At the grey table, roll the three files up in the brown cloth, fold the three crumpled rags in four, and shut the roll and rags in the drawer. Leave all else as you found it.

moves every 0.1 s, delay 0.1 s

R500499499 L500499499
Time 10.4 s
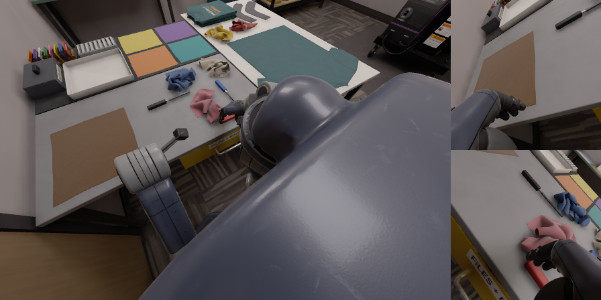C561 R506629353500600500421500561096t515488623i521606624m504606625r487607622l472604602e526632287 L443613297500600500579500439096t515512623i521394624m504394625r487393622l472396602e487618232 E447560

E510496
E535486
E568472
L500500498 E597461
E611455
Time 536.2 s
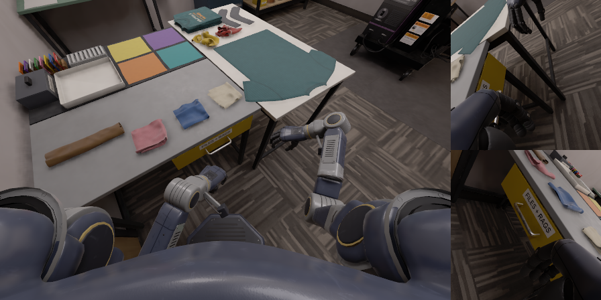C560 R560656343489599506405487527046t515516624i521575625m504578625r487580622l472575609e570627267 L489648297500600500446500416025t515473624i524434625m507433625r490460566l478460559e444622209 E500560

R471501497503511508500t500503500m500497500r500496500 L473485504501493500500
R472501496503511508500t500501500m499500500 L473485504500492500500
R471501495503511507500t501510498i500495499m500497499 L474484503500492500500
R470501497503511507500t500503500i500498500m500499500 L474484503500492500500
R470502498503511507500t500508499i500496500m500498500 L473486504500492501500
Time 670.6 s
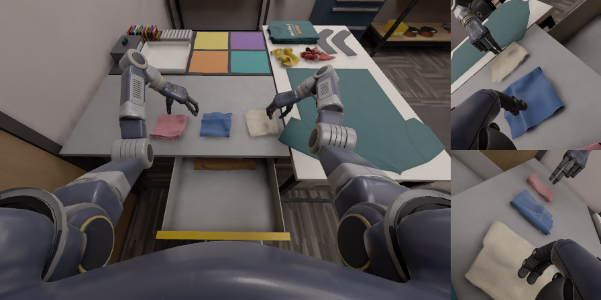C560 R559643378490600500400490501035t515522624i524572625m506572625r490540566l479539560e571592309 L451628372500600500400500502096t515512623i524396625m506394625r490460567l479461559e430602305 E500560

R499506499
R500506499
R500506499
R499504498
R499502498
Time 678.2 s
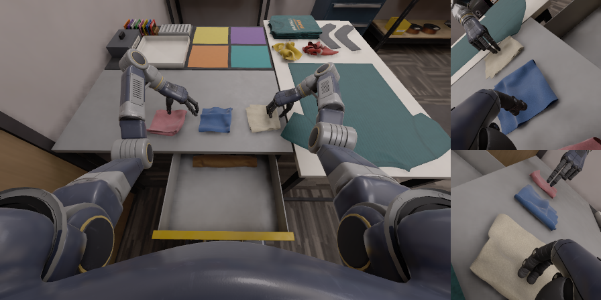C560 R559640378489599500401489501035t515522625i524572625m506572625r490540566l479539560e571591309 L451628372500600500400500502096t515512623i524396625m506394625r490460567l479461559e430602305 E500560

R499501498
hold
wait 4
Rt500506500i500495500m500496501
hold
Rt500506500i500495500m500495500
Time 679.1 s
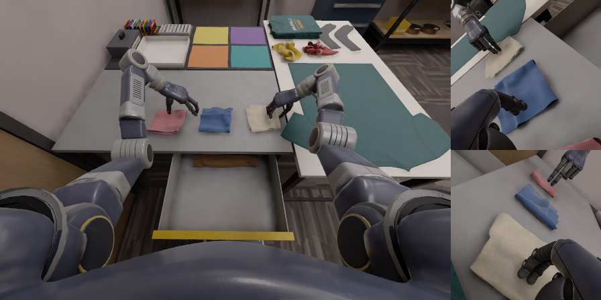C560 R559641378490599500401490501031t515524625i524569625m506570626r490540566l479539560e571591309 L451628372500600500400500502096t515512623i524396625m506394625r490460567l479461559e430602305 E500560

Rt500505500i500495500m500494500
Rt500505500i500495500m500494500
Rt500505500i500495500m500495500
R499501498t500505500i500495500m500494500
Rt500505500i500494500m500494500
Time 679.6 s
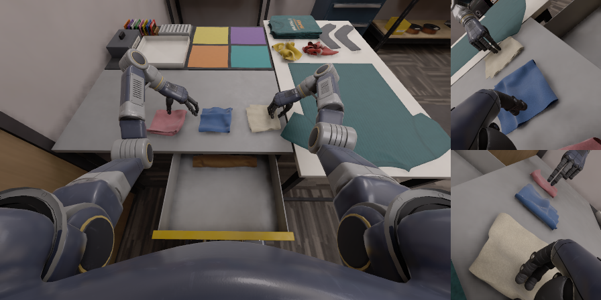C560 R559641378489599500401489501016t515531625i524562626m506562626r490540566l479539560e571591309 L451628372500600500400500502096t515512623i524396625m506394625r490460567l479461559e430602305 E500560

R499502498t500506500i500494500m500494500
Rt500507499i500494499m500494499
Rt500508499i500494499m500493499
Rt500508499i500494500m500493499
Rt500503499m500494499
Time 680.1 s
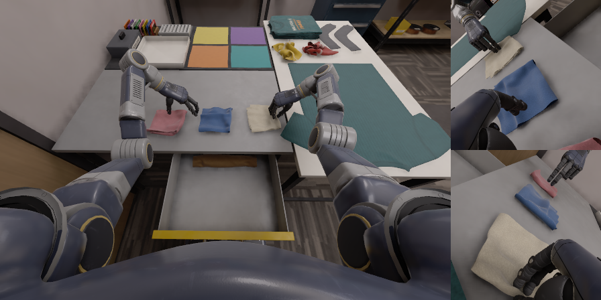C560 R559641378489599500401489501004t514535625i524554626m506555626r490540566l479539560e571591309 L451628372500600500400500502096t515512623i524396625m506394625r490460567l479461559e430602305 E500560

Ri499493499m500499499
R500503498t502516496i498494498m500494497r500500499l500500499
Rt503526492i497491496m499490495r500500497l500500497
Rt504533487i496487494m499487493
Rm499487493r500500497l501500497
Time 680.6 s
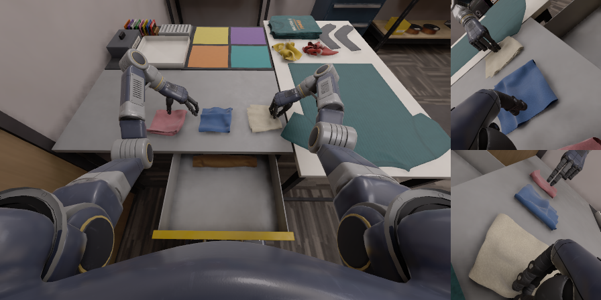C560 R559641379489599500401489501000t513537626i524551626m507552625r490540564l479539558e571591309 L451628372500600500400500502096t515512623i524396625m506394625r490460567l479461559e430602305 E500560

Rr500500497
Rt504530487l501501498
Rr500500497l500500498
Rl500500498
Rr499500497l500500498
R500503498l500501498
Rr500501498
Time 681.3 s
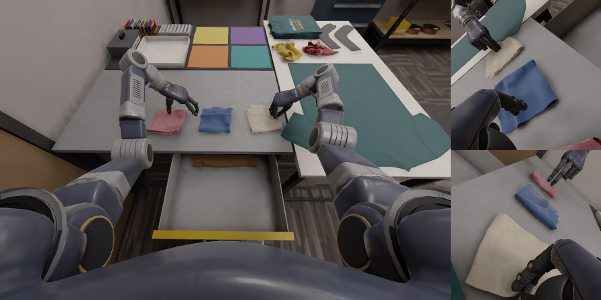C560 R559641378489599500401489501000t514538625i525550625m509552625r490540558l479540553e571591309 L451628372500600500400500502096t515512623i524396625m506394625r490460567l479461559e430602305 E500560

Rl500501499
Rr500501499l500501499 L500500500
Rr499501499
Rr499501499l500501499
Rr500502499
hold
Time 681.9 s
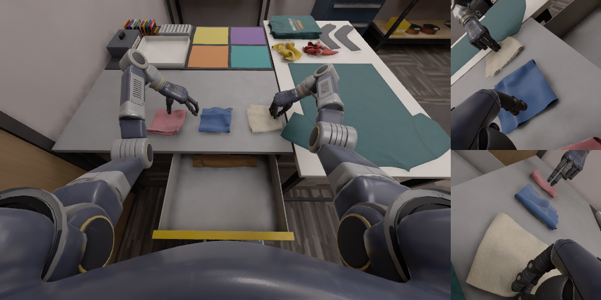C560 R559641379489599500401489501000t514538625i525550625m509552625r490542556l478542551e571591310 L451628372500600500400500502096t515512623i524396625m506394625r490460567l479461559e430602305 E500560

hold
hold
R500502498
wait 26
R499499498
R499498498500500499500
R499495498
R498491498500500498500
